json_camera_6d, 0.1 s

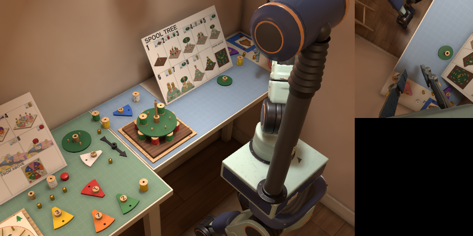R 380 -268 1678, 0 72 69, -100 -3 2, 46. Base. Camera 1125, 0 -71 -70
{"arm": {"position": [0.380, -0.268, 1.678], "rotation": [-0.031, 0.689, -0.724, -0.999, -0.025, 0.019], "gripper": 0.046}, "base": [0.000, 0.000, 0.000]}

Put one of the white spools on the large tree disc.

{"arm": {"position": [0.436, -0.272, 1.707], "rotation": [-0.084, 0.693, -0.716, -0.996, -0.062, 0.056], "gripper": 0.046}, "base": [0.000, 0.000, 0.000]}
